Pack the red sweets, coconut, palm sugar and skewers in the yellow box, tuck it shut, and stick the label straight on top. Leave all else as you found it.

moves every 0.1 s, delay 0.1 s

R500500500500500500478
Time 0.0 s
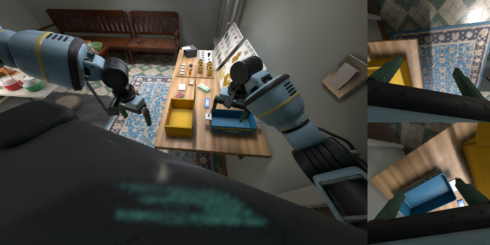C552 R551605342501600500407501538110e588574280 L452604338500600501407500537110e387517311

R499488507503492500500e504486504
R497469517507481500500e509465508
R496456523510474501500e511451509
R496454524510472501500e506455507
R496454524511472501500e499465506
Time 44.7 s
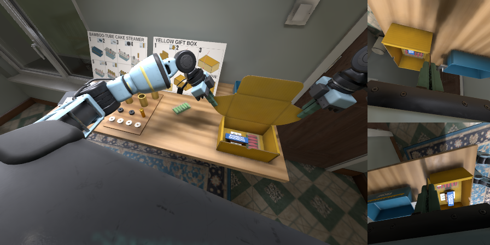C552 R613588329487599504473500404002e624548252 L537593351563576483527499596002e434567329

hold
R500500499500501500500 L500501499499499500500
R498500496500507500500 L499501496499493500500
R497501493500515500500 L499501492500485500500
R495501490500522500500 L499501487500478500500
R493501488499528500500e510501485 L500502484499473500500
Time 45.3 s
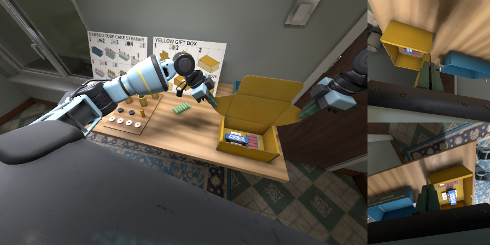C552 R612588328487599506462500407002e625549249 L537593349565576491515499599002e431567328

R490501487499532501500e510500485 L502502482499469501500e498510497
R488501487499534501500 L505502482499467501500e511515497
R486500489499535500500 L508502482499466501500
R485500491499536501500 L510502483499465501500
R483500493499536501500 L513502484499465500500
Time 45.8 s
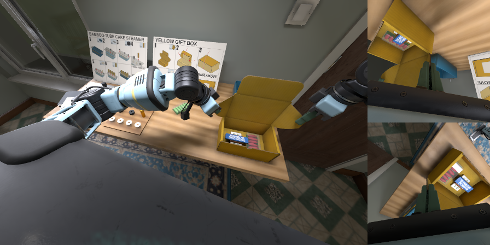C552 R606588320494599513413501451002e630550241 L539592339557575533450499587002e436573327

R483500495499536501500 L515501486499465500500e553500498
R483500498499535501500 L516501488500466500500e557497495
R483500500499533501500 L517501490500467500500e558500490
R484500501499530501500 L516501493500470500500e552501486
R486501502499525501500 L514501495500475500500e542500486
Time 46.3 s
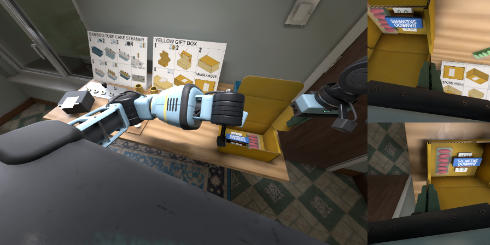C552 R598588319502599515401500510002e629551243 L545592333528575560409500542002e460573324

R490502499502516500500 L509503495503485499500
R494505496507507499500 L503506494508493497500
R496509492512501497500 L500509492513499496500
R497512488516499496500 L498512491517502496500
R497514487518497495500 L498514491519503495500
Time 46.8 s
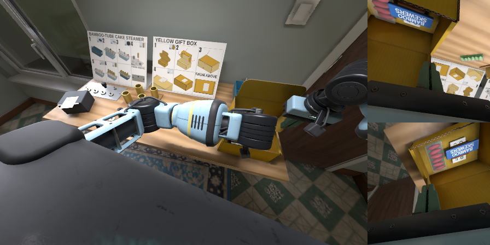C552 R593590317509596526407499536002e630553241 L549594330513567573401501517002e472575319

R498514488517497495500e511509470 L498514492519503495500
R498513491515497495500e508507475 L498513494516503496500
R498511494511497496516 L498511496513503497500
R498506496506498498500 L499507497507502499500
R500502499
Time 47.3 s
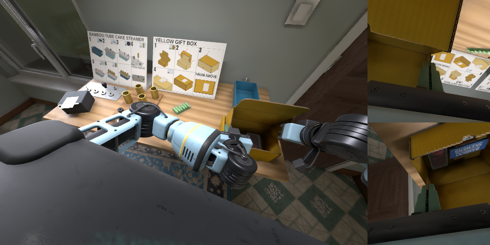C552 R592597312517582555405498532009e635559226 L547601327522537590403502522002e470579318

L500502499499500500500
R500498498499499500500
R499483488499496499500
R501469478498491498500
R512470480497482497500
